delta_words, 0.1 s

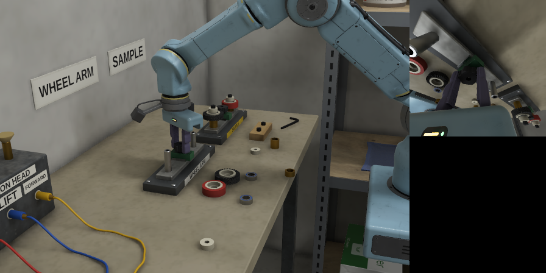R -78 421 1055, -2 100 0, -63 -1 78, 31. Camera 1337, -1 36 93, 100 3 0

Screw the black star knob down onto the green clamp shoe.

R right 5 near 3 cw 2 tipright 1 close 31
